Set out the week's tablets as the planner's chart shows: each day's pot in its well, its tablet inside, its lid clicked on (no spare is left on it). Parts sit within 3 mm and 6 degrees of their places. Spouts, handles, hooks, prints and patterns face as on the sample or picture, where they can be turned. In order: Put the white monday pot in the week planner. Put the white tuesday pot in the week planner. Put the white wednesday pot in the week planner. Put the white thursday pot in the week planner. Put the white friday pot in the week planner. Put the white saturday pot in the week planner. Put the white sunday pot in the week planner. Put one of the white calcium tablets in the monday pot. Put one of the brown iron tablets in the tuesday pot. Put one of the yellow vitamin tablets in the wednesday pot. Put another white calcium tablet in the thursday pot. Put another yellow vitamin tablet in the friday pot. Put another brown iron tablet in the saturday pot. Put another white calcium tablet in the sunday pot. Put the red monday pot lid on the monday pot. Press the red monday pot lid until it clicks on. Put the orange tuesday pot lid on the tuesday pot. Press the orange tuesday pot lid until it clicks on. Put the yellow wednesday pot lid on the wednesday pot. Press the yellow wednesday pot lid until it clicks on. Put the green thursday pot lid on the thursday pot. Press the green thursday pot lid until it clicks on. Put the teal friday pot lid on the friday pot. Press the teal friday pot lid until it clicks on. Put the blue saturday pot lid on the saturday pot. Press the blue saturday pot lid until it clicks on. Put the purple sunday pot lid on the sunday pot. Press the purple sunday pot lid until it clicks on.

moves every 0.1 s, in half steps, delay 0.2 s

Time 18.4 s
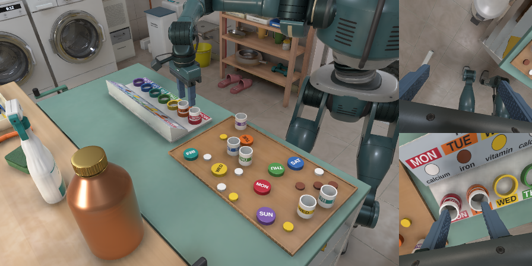C538 R485630453500600500444500583050e496572527 L628593354500600501411500545110e699550375

R584500384e470464377
R586500384498500498500
R584500384498500498500
R586502386
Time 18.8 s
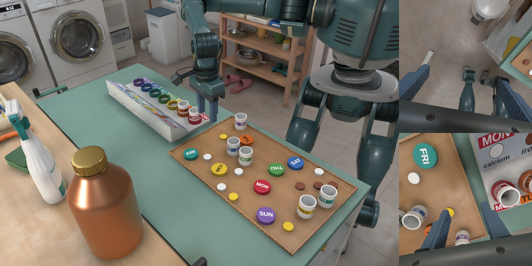C538 R500630433500600501444499583050e491567509 L628593354500600501411500545110e699550375

R584500386
R584500384498500498500e530482368
R584500386
R584500386
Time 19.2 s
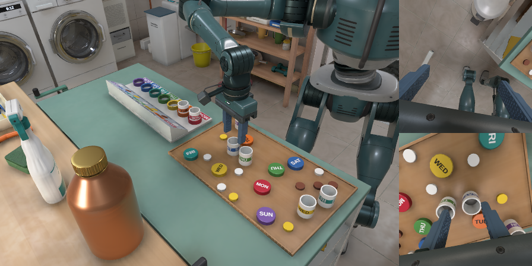C538 R517630408500600501445499583050e491563480 L628593354500600501411500545110e699550375

R584502386500500498500
R584506386
R582508386
R576508398
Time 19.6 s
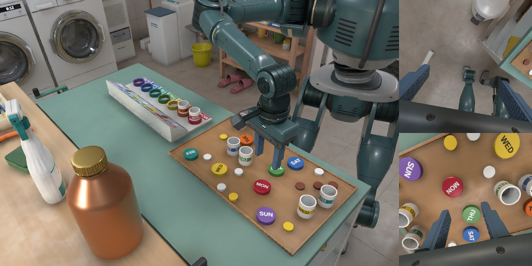C538 R537630381500600501445500583050e506562447 L628593354500600501411500545110e699550375

R565508412
R543508437
R521506463
R505502483
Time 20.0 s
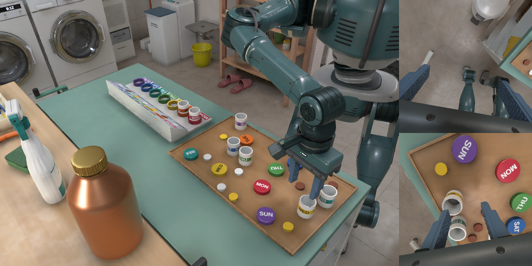C538 R550632364500600500445500583050e520565433 L628593354500600501411500545110e699550375

hold
hold
hold
R500500500
R500502500
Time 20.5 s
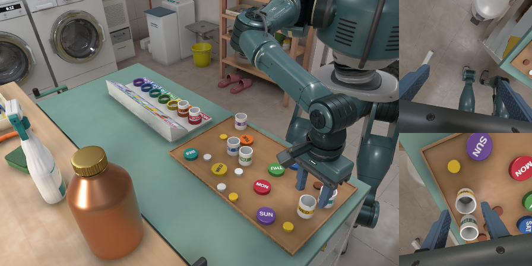C538 R551632360500600500445500583050e525567429 L628593354500600501411500545110e699550375

R498512498
R494524499502500500500
R494532499
R496532499
R500524498
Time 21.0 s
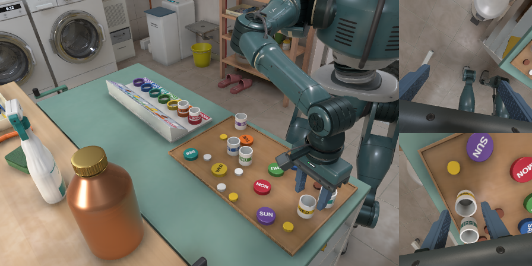C538 R551635360500600500445500583050e526568429 L628593354500600501411500545110e699550375

R500516500
hold
hold
hold
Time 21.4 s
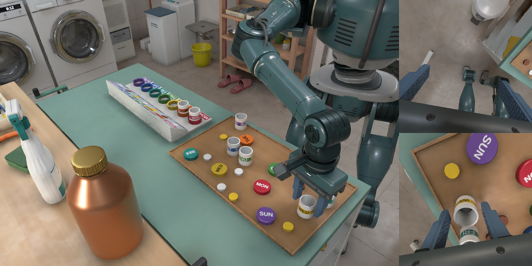C538 R550640360500600500445500583050e526571429 L628593354500600501411500545110e699550375

R500500500500500500483
hold
R500502500
hold
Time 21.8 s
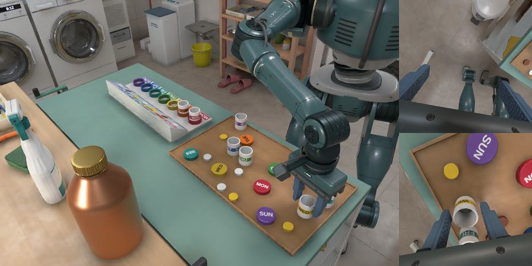C538 R550640360500600500445500583043e526571429 L628593354500600501411500545110e699550375

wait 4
R497482505
R490462512500504500500
R472438534498510500500
R454428558500518500500e435444555
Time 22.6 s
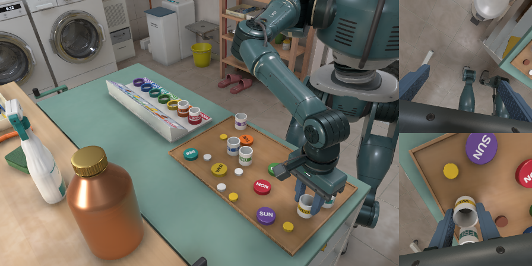C538 R550638361500600500445500583034e524569430 L628593354500600501411500545110e699550375

R435436584500526500500
R422454601500530500500
R416478612500532500500
R414492614502534500500
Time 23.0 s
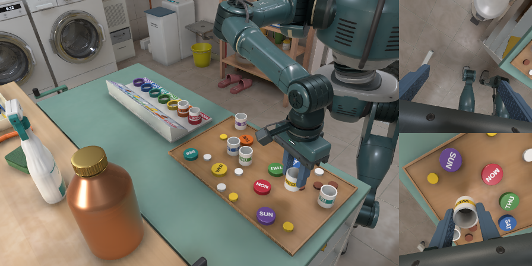C538 R542626372500600500455500589034e513561440 L628593354500600501411500545110e699550375

R414500614502536502500
R412500615502536502500e447498626
R412502617502534502500e458504630
R412502617502534500500e469514634
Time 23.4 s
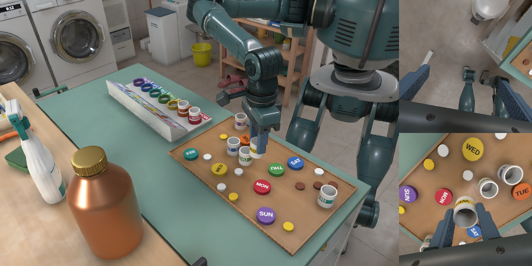C538 R523623398500600499481501598034e494559471 L628593354500600501411500545110e699550375

R412502615502534500500e481520634
R412500617502534502500
R414500616502534502500
R414500616502536502500
